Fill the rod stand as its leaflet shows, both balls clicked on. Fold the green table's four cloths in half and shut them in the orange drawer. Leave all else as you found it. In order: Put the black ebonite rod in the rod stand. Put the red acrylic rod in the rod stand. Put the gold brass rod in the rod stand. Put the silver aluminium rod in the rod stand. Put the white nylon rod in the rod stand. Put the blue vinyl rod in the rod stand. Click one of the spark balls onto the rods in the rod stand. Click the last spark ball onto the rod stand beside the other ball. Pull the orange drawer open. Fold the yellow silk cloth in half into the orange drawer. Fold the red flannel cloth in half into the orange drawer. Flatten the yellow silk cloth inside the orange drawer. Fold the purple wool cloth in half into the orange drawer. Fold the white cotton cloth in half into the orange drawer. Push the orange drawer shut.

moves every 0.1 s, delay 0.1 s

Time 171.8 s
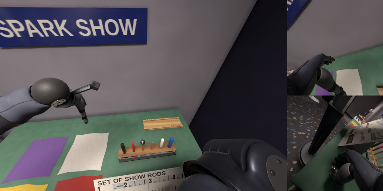C540 R592680254500600500403500475027t515526625i521568625m504567626r487567622l472568609e588595202 L431586322500600500551500414096t515512623i521394624m504394625r487393622l472396602e382554251 E470540

Rt500499500i500495500r500494500l501495500
Ri500493499m500500499r500494500l501495500
Rt500504499i500498499m500498499r500497500l500498500
Rt501510498i500498499m500497499
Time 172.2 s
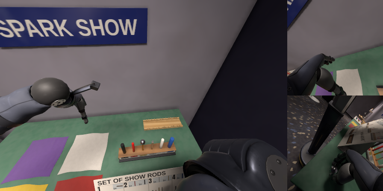C540 R592680254500600500403500475026t515525625i521564626m504567626r487560622l473562609e588595202 L431586322500600500551500414096t515512623i521394624m504394625r487393622l472396602e382554251 E470540

Rt501514497i500496499m500496499
Rt501511498
hold
Rt500509498
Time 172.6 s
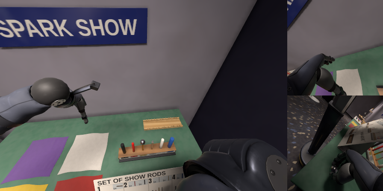C540 R592680254500600500403500475023t515527624i521564626m504566625r487559622l472561609e588595202 L431586322500600500551500414096t515512623i521394624m504394625r487393622l472396602e382554251 E470540

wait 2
R500502500
R500504500
R500504500
R500504500t501511497i499494498
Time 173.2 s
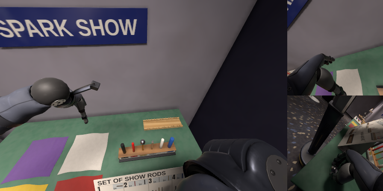C540 R592681254500600500403500475023t515527624i521564626m504566625r487559622l472561609e588595202 L431586322500600500551500414096t515512623i521394624m504394625r487393622l472396602e382554251 E470540

Rt501513497i499493498m500496499
hold
hold
R500497500
R500491500
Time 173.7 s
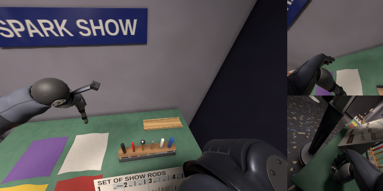C540 R592681254500600500403500475023t515527624i521564625m504566625r487559622l472561609e588595202 L431586323500600500551500414096t515512623i521394624m504394625r487393622l472396602e382554251 E470540

R500486500t500511497i500494498
R500484500t500508498i500495499
R500484500
R500485500
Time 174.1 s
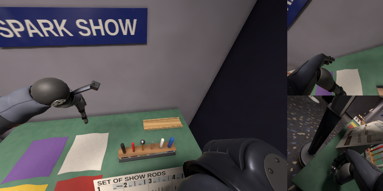C540 R592675254500600500403500475023t515528624i521564626m504566625r487559622l472561609e588592201 L431586322500600500551500414096t515512623i521394624m504394625r487393622l472396602e382554251 E470540

R500491500
R500497500
hold
hold
R499492508
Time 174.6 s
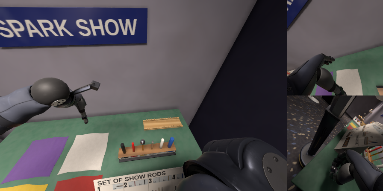C540 R592672254500600500403500475023t515528624i521564626m504566625r487559622l472561609e589590200 L431586322500600500551500414096t515512623i521394624m504394625r487393622l472396602e382554251 E470540

R499484518
R499476526
R498471531
R497469534
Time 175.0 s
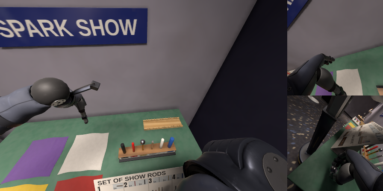C540 R591666261500600500403500475023t515528624i521564626m504566625r487559622l472561609e592590202 L431586322500600500551500414096t515512623i521394624m504394625r487393622l472396602e382554251 E470540

R497469534
R496470534e518506521
R493471534e513514524
R489473535e512516527
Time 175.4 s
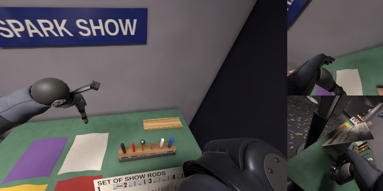C540 R590652275500600500403500475023t515528624i521564626m504566625r487559622l472561609e600591210 L431586322500600500551500414096t515512623i521394624m504394625r487393622l472396602e382554251 E470540

R486475536e516512530
R484477536
R482478536
R482478535
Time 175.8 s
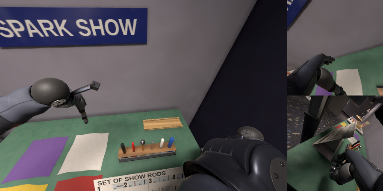C540 R584641290500600499403500475023t515528624i521564626m504566625r487559622l472561609e607596223 L431586322500600500551500414096t515512623i521394624m504394625r487393622l472396602e382554251 E470540

R481478535
R479478534
R476480532
R469485526
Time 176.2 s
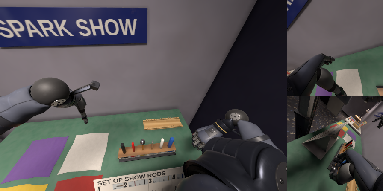C540 R576632305501600499403500475023t515528624i521564626m504566625r487559622l472561609e614598241 L431586322500600500551500414096t515512623i521394624m504394625r487393622l472396602e382554251 E470540

R462491518
R457496510501499500500t500510498i499494498m501495498
R455500505t500511497i499493498
R454501502500499501500t501513497m501494498
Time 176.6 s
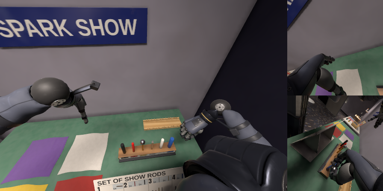C540 R560627314501600500403501474023t515527624i521564626m504566625r487559622l472561609e616599256 L431586322500600500551500414096t515512623i521394624m504394625r487393622l472396602e382554251 E470540

R454501502500498501500
R454501503
R454502503
R453502503500499501500
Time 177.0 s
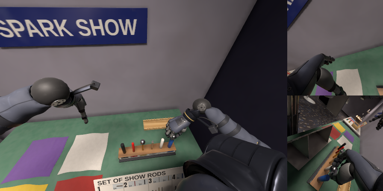C540 R541628315501600499404501472022t515528624i521564626m504566625r487559622l472561609e615599271 L431586322500600500551500414096t515512623i521394624m504394625r487393622l472396602e382554251 E470540

R454502503
R457505503501499501500
R462510502501499501500
R474514500
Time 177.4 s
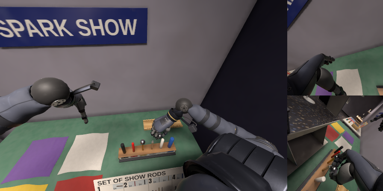C540 R522629316502600499404501471022t515528624i521564626m504566625r487559622l472561609e610599290 L431586322500600500551500414096t515512623i521394624m504394625r487393622l472396602e382554251 E470540

R485515499
R493511499
Rt500508498i500495498m500495498
hold
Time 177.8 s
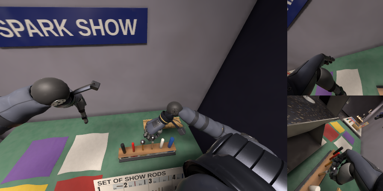C540 R514635316501600500404501470022t515528624i521564626m504566625r487559622l472561609e605603293 L431586322500600500551500414096t515512623i521394624m504394625r487393622l472396602e382554251 E470540

hold
R501504498t501509498i500496499
R503508497
R502509498
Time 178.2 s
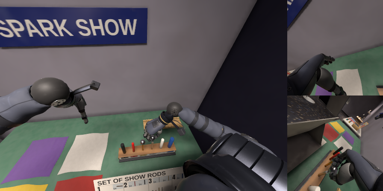C540 R514636316501600500404501470023t515527625i521564625m504566625r487559622l472561609e605603293 L431586322500600500551500414096t515512623i521394624m504394625r487393622l472396602e382554251 E470540

R501509500
R500508500
R500506500
R500504500
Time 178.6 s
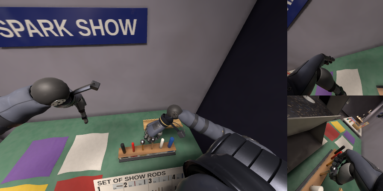C540 R515639316501600500404500470023t515527625i521564625m504566625r487559622l472561609e606604291 L431586322500600500551500414096t515512623i521394624m504394625r487393622l472396602e382554251 E470540

R500503500
R500504500
R500504500
hold
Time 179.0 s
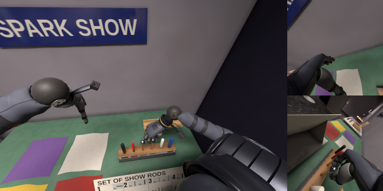C540 R515641316501600500404501470023t515527625i521564625m504566625r487559622l472561609e606604290 L431586322500600500551500414096t515512623i521394624m504394625r487393622l472396602e382554251 E470540

hold
hold
R500502499t501514496i499494498m500495498
R500504499t501516496i499492498m500494498e498504496
R500506500t501517496m500493498l500499500
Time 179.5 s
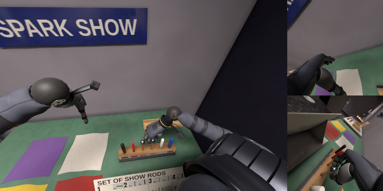C540 R515642316501600500404501470023t515527624i521564625m504566625r487559622l472561609e606605290 L431586322500600500551500414096t515512623i521394624m504394625r487393622l472396602e382554251 E470540

R500506500i500491498
R500506500t501517495
R501508500t501519494i500489497m501492497
R501509500t501521493i499488496m501491497
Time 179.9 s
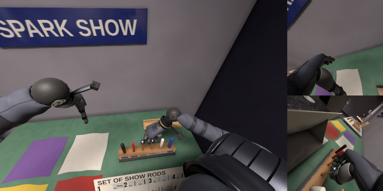C540 R514644316500600500404500470022t515528624i521564626m504566625r487559622l472560609e605606289 L431586323500600500551500414096t515512623i521394624m504394625r487393622l472396602e382554251 E470540

R501510501t501522493
hold
Rt502523492i499488496m500493498
hold
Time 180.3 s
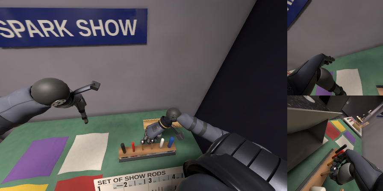C540 R514644316500600500404500470021t515528624i521563625m504566625r487559622l472560609e605606289 L431586323500600500551500414096t515512623i521394624m504394625r487393622l472396602e382554251 E470540

hold
R502509501
R502510500
hold
